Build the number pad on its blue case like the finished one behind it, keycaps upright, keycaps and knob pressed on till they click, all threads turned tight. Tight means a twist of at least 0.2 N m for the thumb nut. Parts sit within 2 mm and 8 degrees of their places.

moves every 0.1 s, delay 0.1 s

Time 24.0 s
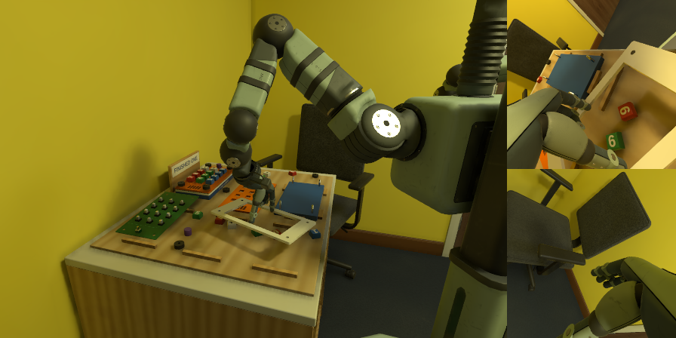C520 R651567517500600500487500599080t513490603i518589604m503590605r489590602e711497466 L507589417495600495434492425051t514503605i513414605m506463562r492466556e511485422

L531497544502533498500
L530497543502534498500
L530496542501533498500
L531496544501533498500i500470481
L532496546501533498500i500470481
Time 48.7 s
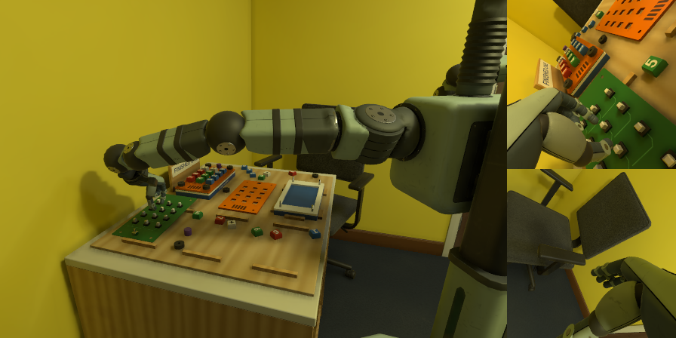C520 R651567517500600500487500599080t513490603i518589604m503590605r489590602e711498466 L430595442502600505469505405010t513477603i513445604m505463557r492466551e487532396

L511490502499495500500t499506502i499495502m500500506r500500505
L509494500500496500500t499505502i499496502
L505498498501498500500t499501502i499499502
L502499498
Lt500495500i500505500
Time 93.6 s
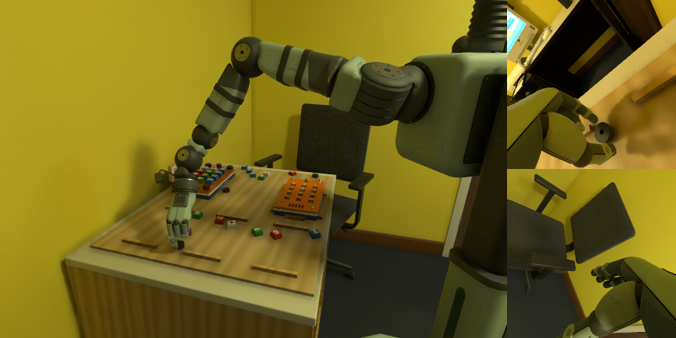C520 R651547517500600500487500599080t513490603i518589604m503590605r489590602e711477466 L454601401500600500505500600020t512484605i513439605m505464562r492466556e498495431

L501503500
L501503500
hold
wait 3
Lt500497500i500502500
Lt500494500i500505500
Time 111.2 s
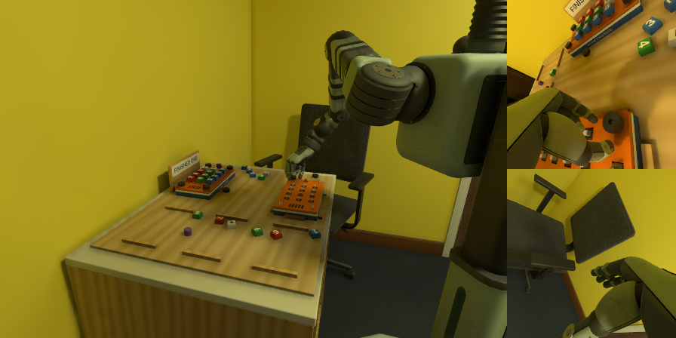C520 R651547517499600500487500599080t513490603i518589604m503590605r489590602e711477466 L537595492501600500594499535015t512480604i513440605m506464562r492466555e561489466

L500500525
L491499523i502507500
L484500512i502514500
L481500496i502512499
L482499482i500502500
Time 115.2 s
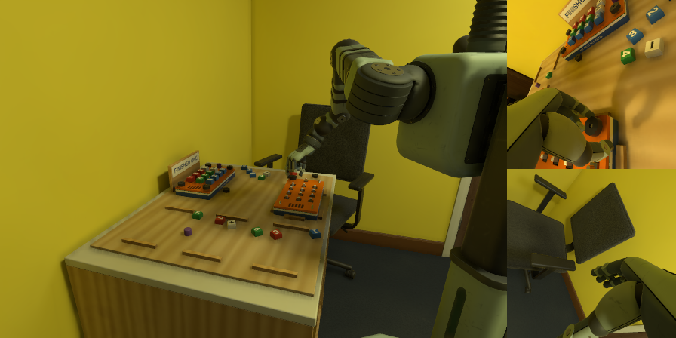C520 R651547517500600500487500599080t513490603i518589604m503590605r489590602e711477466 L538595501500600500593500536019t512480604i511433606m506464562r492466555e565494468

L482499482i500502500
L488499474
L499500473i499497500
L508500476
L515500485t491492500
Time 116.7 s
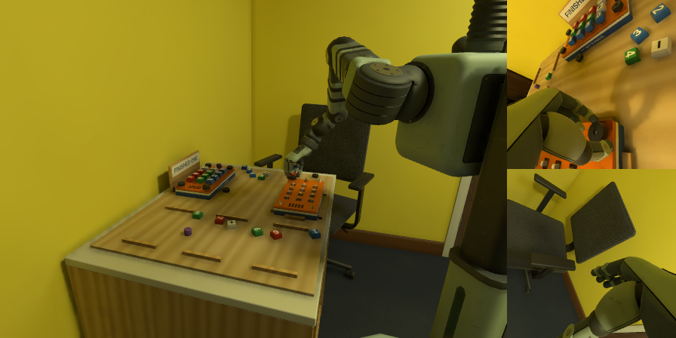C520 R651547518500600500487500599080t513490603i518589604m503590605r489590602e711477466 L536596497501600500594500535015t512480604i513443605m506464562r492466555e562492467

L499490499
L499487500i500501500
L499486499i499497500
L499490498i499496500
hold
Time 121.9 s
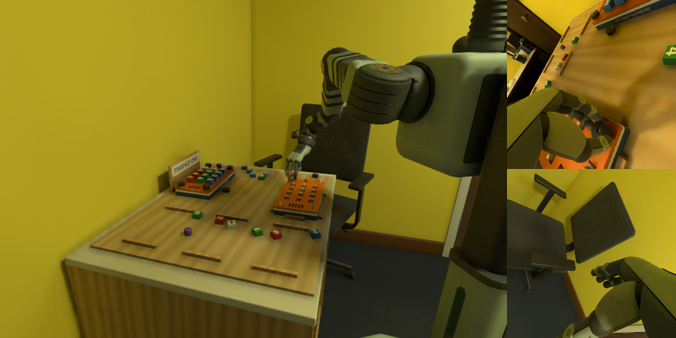C520 R651547518499600500487500599080t513490603i518589604m503590605r489590602e711477466 L536595497500600500569500573017t513475604i519446605m505446605r492466553e559499469

L499499498500524500500t501476491r500500498
L500499499500526500500
L500499499500526501500t498476490i499511497m500512495r500500498
L500499499501527501500t499473488i499513496m499514494
L500500499501527500500t498474489i499512496m499513494r500499498
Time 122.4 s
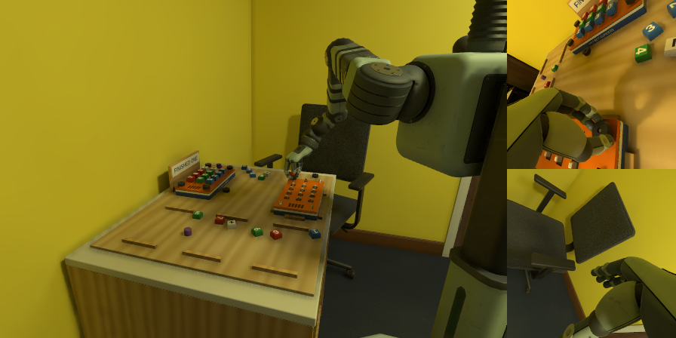C520 R651547517499600500487500599080t513490603i518589604m503590605r489590602e711477466 L536595497500600500592500539017t515476604i519446605m505447605r492466550e561492467

L499500499500526500500t498475490r500499498
L499499499500526500500t498473488i498514495m500515493e496492497
L499499499500526500500t498469485i498516494m500516492r500499499
L499499500500527500500t499468485i498517494m500517492
L500499500501527500500t499471487i498516494m501514493
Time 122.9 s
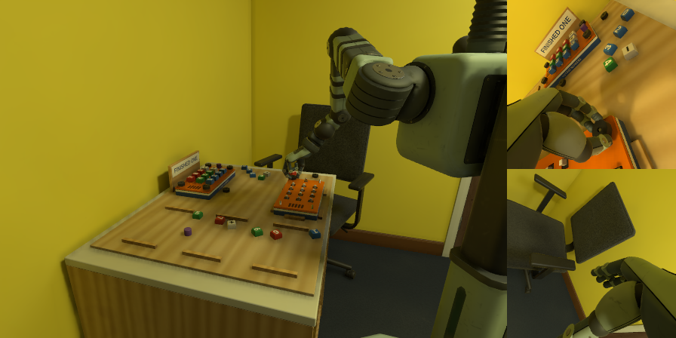C520 R651547517499600500487500599080t513490603i518589604m503590605r489590602e711477466 L536595496500600500600500490016t514475604i519445605m503448605r492465547e561486465

L500499500501526500500t499468485i498518494m502515493
L500499500501526500500t499469485i498517493m502513493
L500499501501527500500t498471487i499517494m501513494
L500499502501527500500t497473488i499516494m501512494
L501499502500523500500t497474489m501511495
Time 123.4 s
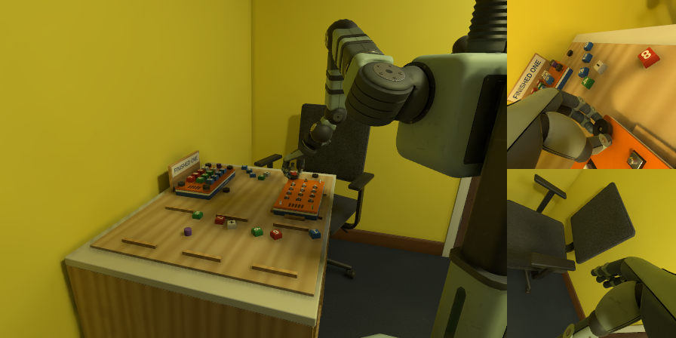C520 R651547517500600500487500599080t513490603i518589604m503590605r489590602e711477466 L535595496500600500583500444015t514475604i519445605m503449605r492464547e559482463

L501499502501516500500t496476490i498514495m501510496
L502499502501511500500t495478491i498513496m501508496
L502499502501510500500t495479492i498512496m501507497
L502499502501510499500t495480492m500506497
L500499499500500500500i498512496
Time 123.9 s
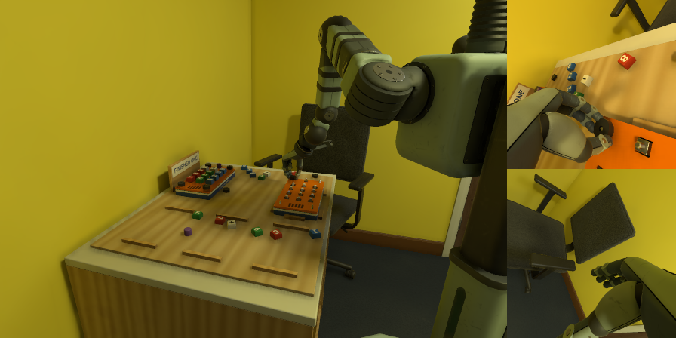C520 R651547517500600500487500599080t513490603i518589604m503590605r489590602e711477466 L535595496499600500563501423016t514475604i520445605m505449605r492464547e555480462

Lt494480492
hold
Lt495481493i499512496
hold
Lt495483494i499511497
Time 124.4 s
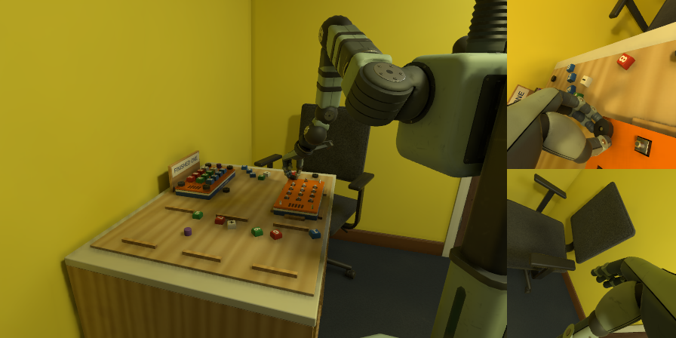C520 R651547518499600500487500599080t513490603i518589604m503590605r489590602e711477466 L535595496499600500564501423016t513475604i519445605m505449605r492464547e555480462

L500500500500500500500t497492498i500505499m500503499
Lt500500499i500499500m500499500
L500499499t500500499
Lt500500499i500499500m500499500
Lt499500500i500499500m500499500
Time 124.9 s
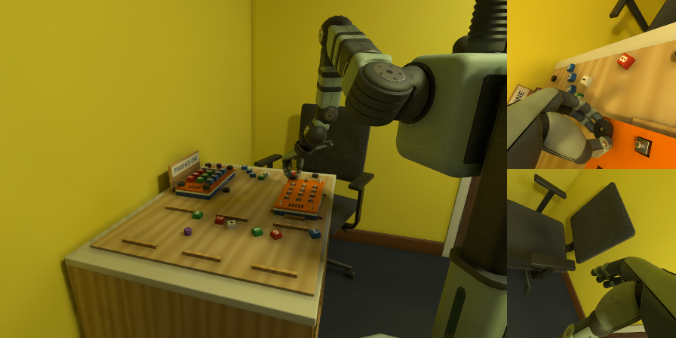C520 R651547517499600500487500599080t513490603i518589604m503590605r489590602e711477466 L535595496499600500564501423019t513477604i519443606m505448605r492464547e555480462

L500499499t500501500i500498500m500498500
L500497499t500505501i500495500m500492500r500501501
L500496499t499505501i500496500m500490500r500501504
L500493498t499503500i500498500m501494500r500502505
L500491498i500501500r500501505
L499489499r500500504
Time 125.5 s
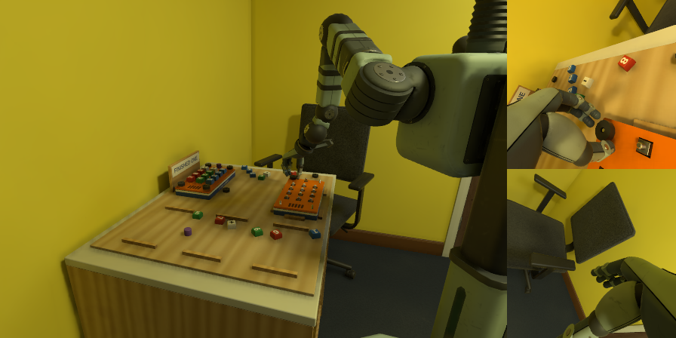C520 R651547517499600500487500599080t513490603i518589604m503590605r489590602e711477466 L535594496499600500564501423031t513482605i519438606m505439605r492466550e555478461

L499488499m500501500r500500503
L499490499r500500502
hold
Li501500500
hold
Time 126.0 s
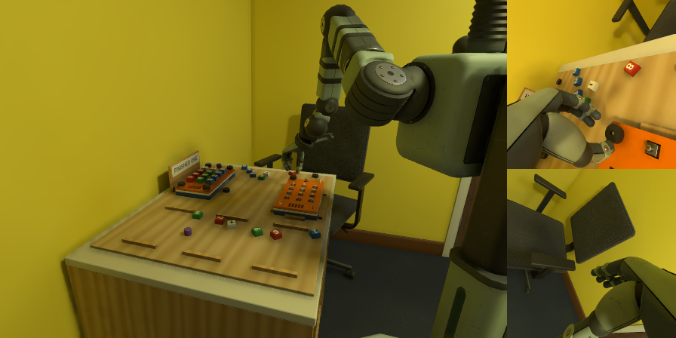C520 R651547517499600500487500599080t513490603i518589604m503590605r489590602e711477466 L535589496499600500564501423030t512482604i519440606m505439605r492466555e555474459

hold
L500501499500500499500
L500504499
L500506499
L500508499
L500509500
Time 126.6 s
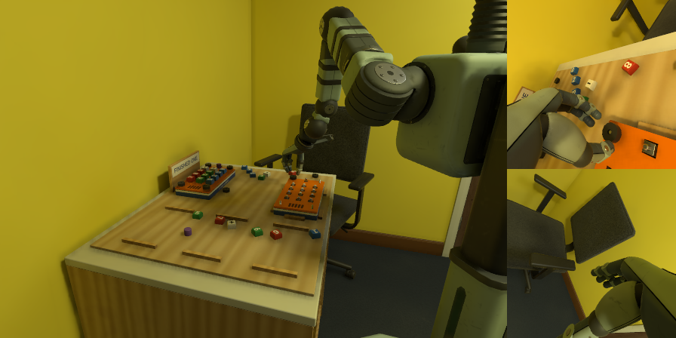C520 R651547517499600500487500599080t513490603i518589604m503590605r489590602e711477466 L535591496500600500564500423030t512482604i520440606m505440605r492466555e554475459

L499508500
L499507499
L500506498
L500503499
L500501499
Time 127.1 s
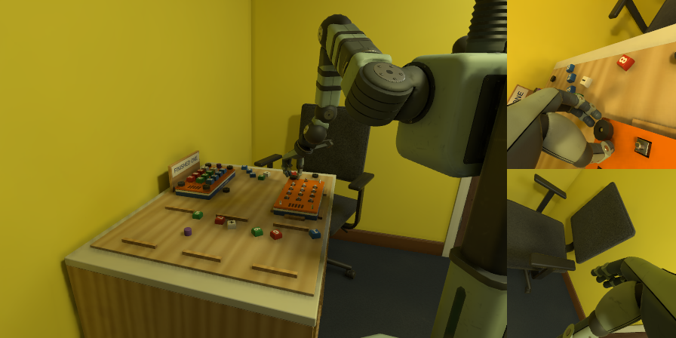C520 R651547517500600500487500599080t513490603i518589604m503590605r489590602e711477466 L535595496500600500564500423030t512482604i520440606m505440605r492466555e554479462

hold
L499500499
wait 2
Li500502500m500501500
Lt500497501i500505500m500504500
Lt500496501i500506500m500505500
Lt500496500i500506500m500505500
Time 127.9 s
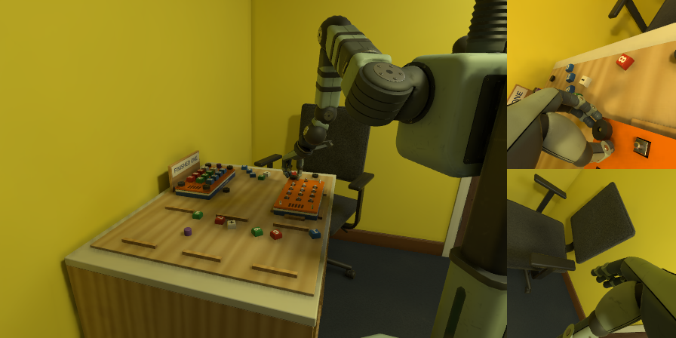C520 R651547517499600500487500599080t513490603i518589604m503590605r489590602e711477466 L535596496500600500564500423026t512481605i520443606m505442605r492466555e554480462

Lt500494500i500501500m500505500
Lt500497499i499503499m500501499
Lt501486496i498509497m500505497r500500499
Lt502477491i498514495m499509495r500500497
Lt502477491i498515495m499510496
L500499499501508500500t502477491
L499499499501518500500r500500498
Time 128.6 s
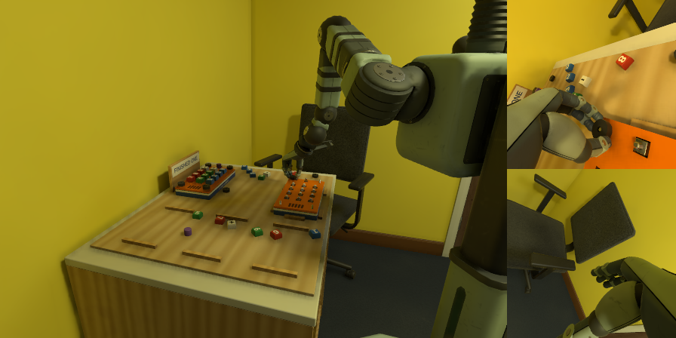C520 R651547517499600500487500599080t513490603i518589604m503590605r489590602e711477466 L535596496500600500564500423017t513475604i521445605m504447604r492466553e554480462

L499499499500524500500i497515495r500500498
L499499499500526500500t501474489i497517494m501510496r500500498
L500499499500526500500t500471487i497519493m501511495r500500498
L501499499500526500500t498469485i497521492m501511495r500500498
L502498500501522500500t495469485r500499498
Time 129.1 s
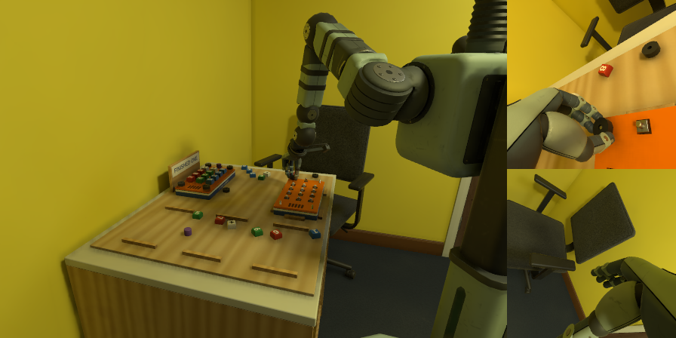C520 R651547517500600500487500599080t513490603i518589604m503590605r489590602e711477466 L535596496500600500528500404015t519475604i520444606m504449604r492466550e543479459

L502498500501515500500t492470485
L502498499500510500500t490470486m500508496r500499499
L503498499500509500500t491471486m500507496r500499499
L503498499500509500500t497475488i498518493m500505497
L503498499500510500500t497478490i499517494m501503498
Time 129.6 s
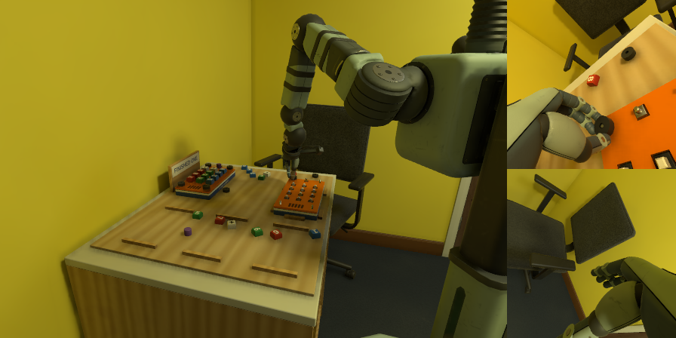C520 R651547517500600500487500599080t513490603i518589604m503590605r489590602e711477466 L534596496500600500502500400012t513473603i519444606m504452603r492465548e536480457

L503498499500510500500t496481492i499517495m501502499r500499499
L504498499500510499500t497482493i499519494
L505499498499509499500t504489497i498519494m500502500
L504500495499509500500t508494499i498514496m499504499
L504500494499509500500t507498501i498510497m499503499
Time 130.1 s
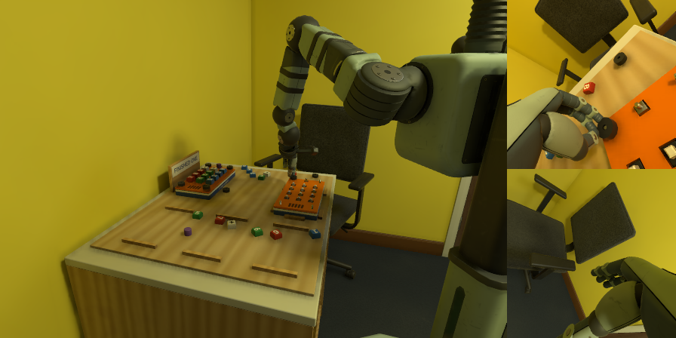C520 R651547518500600500487500599080t513490603i518589604m503590605r489590602e711477466 L534595497500600501485501401000t507461599i520448605m506452603r492463546e533480456

L505501494499509499500t506502502i498508498m500501500
L505501494499514499500t505505503i499507498m500499501
L504502493498521500500t505507503i500506498m500498501r500500501
L504502493498526500500t505508503i500506498r500501502
L504503493498527500500t505508503m500498500
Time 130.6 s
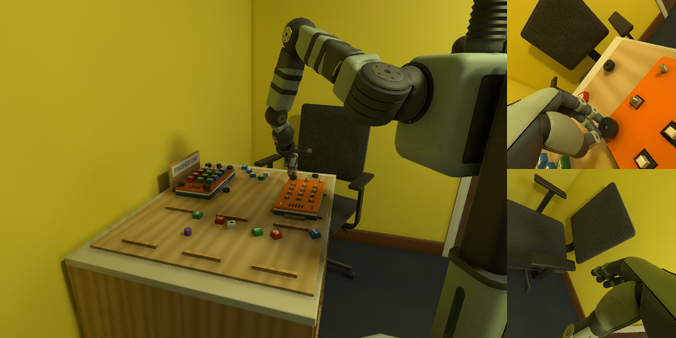C520 R651547518500600500487500599080t513490603i518589604m503590605r489590602e711477466 L534595498499600502462501407001t508463601i520446606m505451604r492463547e530482456

L504503492498526500500t505507503i500506499r500501503
L500499498500497500500t504507502r500501503
Lr500501503
Lr500501502
Lt502501501i499502499
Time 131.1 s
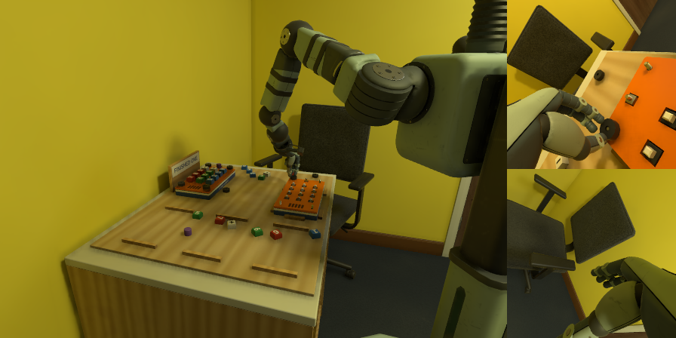C520 R651547517499600500487500599080t513490603i518589604m503590605r489590602e711477466 L535594498499600503447502416009t511470603i520447606m505449604r492465551e528483456

Lr500500501
hold
L500500499500500500500
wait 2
L500500499r500500501
L500499499
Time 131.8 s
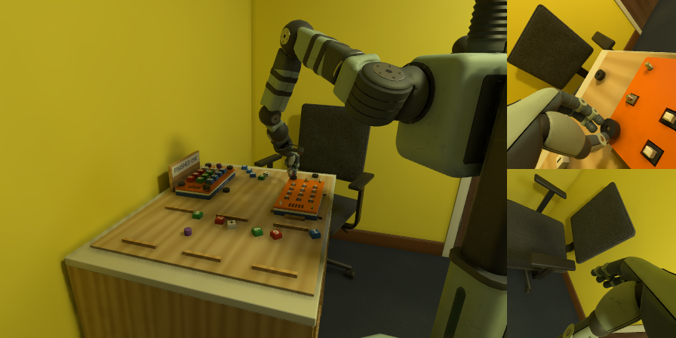C520 R651547517500600500487500599080t513490603i518589604m503590605r489590602e711477466 L535594498500600502447502415009t513471604i519449605m505449604r492466553e528483456

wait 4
L500501499t500501500i500499500m500499501
L500503498500499500500t500505500i501496500m500495501r500500501
Lt500509500i501492500m500492500r500501502
Lt500511500i500491500m500492500
Lt500510500i500491500
Lt500505500i500495500
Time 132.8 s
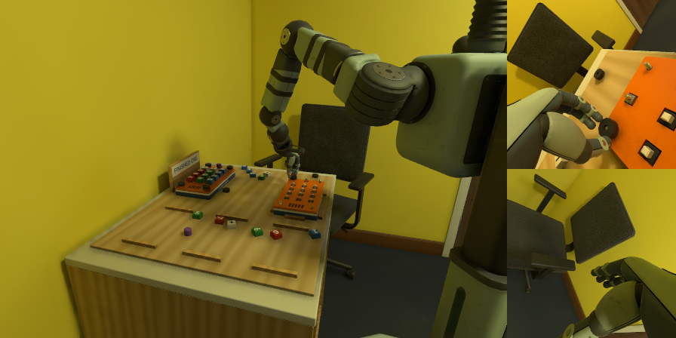C520 R651547517500600500487500599080t513490603i518589604m503590605r489590602e711477466 L535595498500600502447502415023t512478604i520443605m505442605r492466555e528484456

Lt500501500i500499500m500499500
L500499499
L500499499500498500500
L500500499500488500500
L501500499500475500500
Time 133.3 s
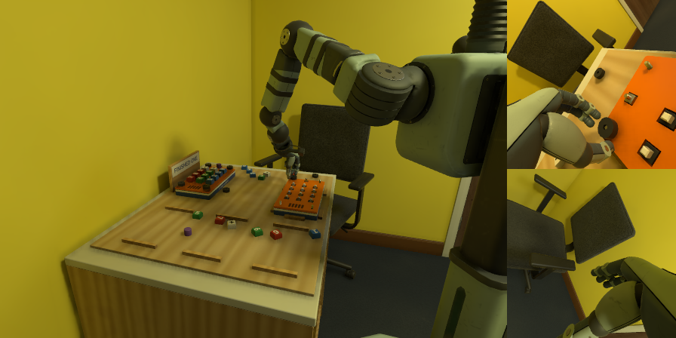C520 R651547517500600500487500599080t513490603i518589604m503590605r489590602e711477466 L535595498499600502451501413030t512482604i520439605m505440605r492467555e528484456

L501500499499465499500
L502500499499459499500
L502501498500457500500
L502501498500457500500
L501500499500458499500
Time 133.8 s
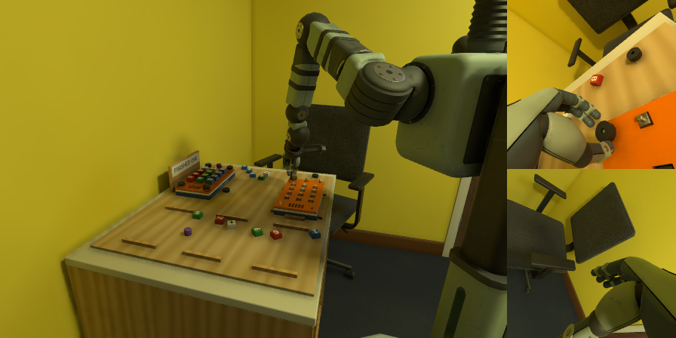C520 R651547517500600500487500599080t513490603i518589604m503590605r489590602e711477466 L535595497499600500517500402030t512482604i520439605m505440605r492467555e539479458

L501500499500458499500
L500500499500456499500
L500501498500454500500
L500501498500453500500e525514508
L500501498500454499500
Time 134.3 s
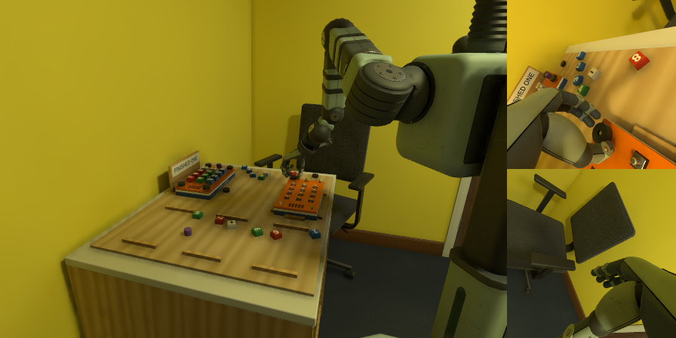C520 R651547517500600500487500599080t513490603i518589604m503590605r489590602e711477466 L536595497499600500583501445030t512482604i520439605m505440605r492467555e557481463

L500501498500454499500
L500501497500455499500
L500500497500459499500
L500500497500465499500
L500500498500477500500
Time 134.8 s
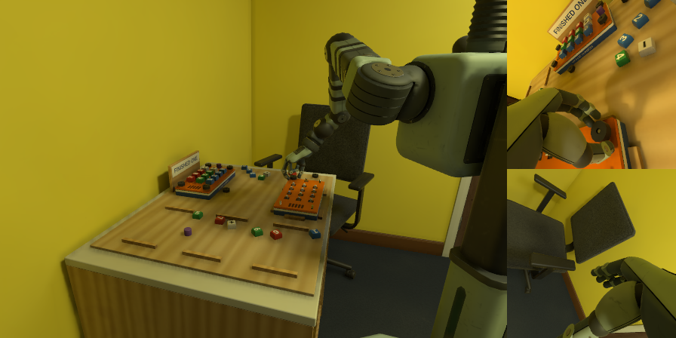C520 R651547517499600500487500599080t513490603i518589604m503590605r489590602e711477466 L536596497500600500597500523030t512482604i520439605m505440605r492467555e560490466

L500500498500490500500
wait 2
L499500499t500501500i500499500
Lt500497500i500503500m500503500
Lt500496500i500506500m500504500
Li500507500m500504500
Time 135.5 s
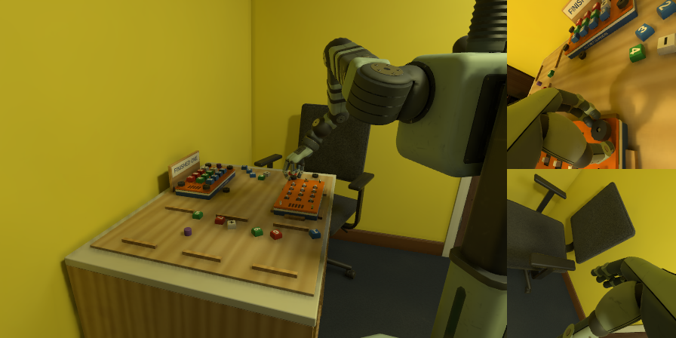C520 R651547517499600500487500599080t513490603i518589604m503590605r489590602e711477466 L536596496500600500593500537029t512482604i520439605m505440605r492467555e560493467

Lt500497500i500504500m500505500
Lt500497500m500504500
Lt501500500i500501500m501500500
Lt501487496i499507498m500505497r500499499
Lt503475491i498513496m500511495r500500497
Lt504469486i498516494m499515493
Lt504470487i498516494m499514494r500500498
